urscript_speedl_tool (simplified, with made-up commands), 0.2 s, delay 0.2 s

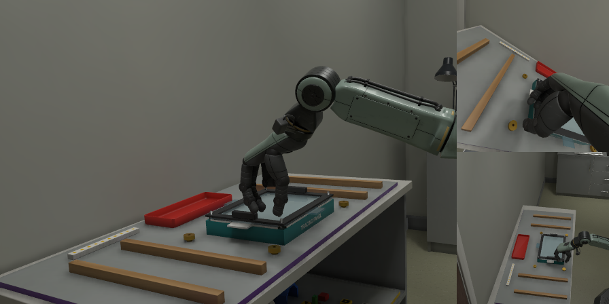R 62 263 1004, 0 100 -1, -69 0 73, 33, tips 19 30 149, 31 82 150, 9 83 150, -13 49 80. Base. Camera 370, -1 15 99, 100 6 0

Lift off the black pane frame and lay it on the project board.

speedl(in_tool([-0.004, 0.089, 0.000, -0.01, 0.01, 1.21]), a=5)
rq_move(181)
set_thumb([0.000, 0.000, 0.000])
set_index([0.000, 0.000, 0.000])
set_middle([0.000, 0.000, 0.000])
set_ring([0.000, 0.000, 0.000])
set_base([0.000, 0.000, 0.00])
